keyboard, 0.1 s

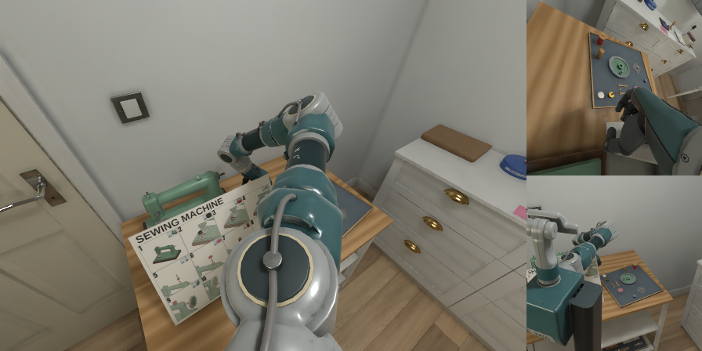R -31 630 595, -16 99 -1, 98 16 9, 20, tips 17 23 106, 17 71 108, 6 44 74, -10 40 66, -22 39 60. Base. Head -80 43. Camera 750, 0 68 73, 100 0 0

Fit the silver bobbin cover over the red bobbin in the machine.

> d24 f1 w4 e1
